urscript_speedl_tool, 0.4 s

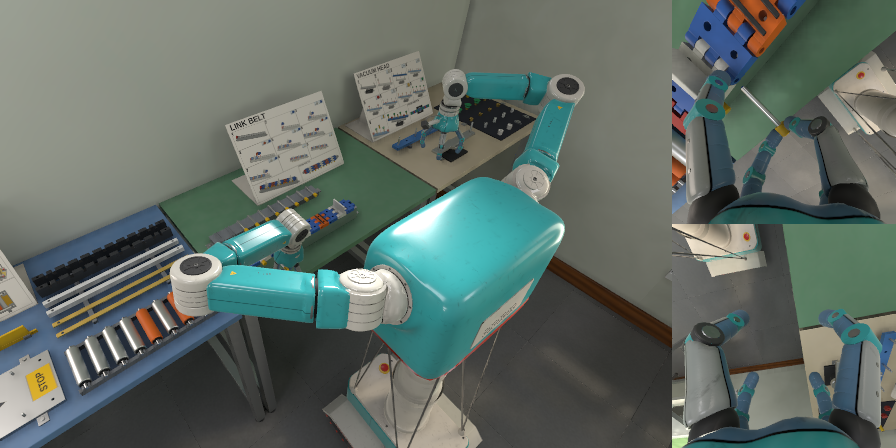R 360 702 1090, 2 100 1, 28 -1 96, 96, tips 0 -55 123, 55 0 123, 0 54 123, -55 0 123. L -125 890 723, -15 98 16, 75 0 66, 7, tips 0 10 123, 75 0 122, 0 -11 123, -76 0 122. Base. Camera 951, 2 70 72, 100 -2 0

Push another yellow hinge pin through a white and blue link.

speedl(in_tool([0.000, 0.000, 0.000, 0.00, 0.00, 0.00]), a=5) # right
rq_move(60) # right
set_thumb([0.000, 0.000, 0.000]) # right
set_index([0.000, 0.000, 0.000]) # right
set_middle([0.000, 0.000, 0.000]) # right
set_ring([0.000, 0.000, 0.000]) # right
speedl(in_tool([0.020, 0.004, 0.011, 0.00, 0.03, -0.04]), a=5) # left
rq_move(255) # left
set_thumb([0.000, 0.000, 0.000]) # left
set_index([0.000, 0.000, 0.000]) # left
set_middle([0.000, 0.000, 0.000]) # left
set_ring([0.000, 0.000, 0.000]) # left
set_base([0.000, 0.000, 0.000])
